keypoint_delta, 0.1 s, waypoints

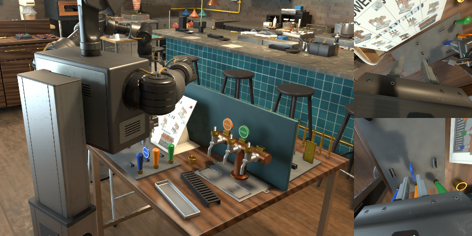R -130 704 1505, 0 100 0, 81 0 59, 20. L -151 506 1728, 0 100 0, -10 0 -99, 44. Base. Camera 817, 1 36 93, 100 -2 0

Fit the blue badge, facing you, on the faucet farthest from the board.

R499536500500499499500499499 L500499500500500500501500500 B500500500
